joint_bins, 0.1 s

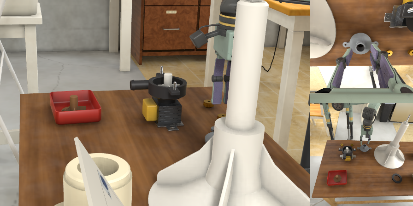R joints -78 102 82 112 76 93 -21, 648 158 755, 0 0 -100, -23 -97 0, 47. Torso joints 475. Camera 1211 951 1106, -42 -83 -35, -90 44 4

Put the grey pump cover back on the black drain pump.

127 128 128 129 128 127 127 99 128
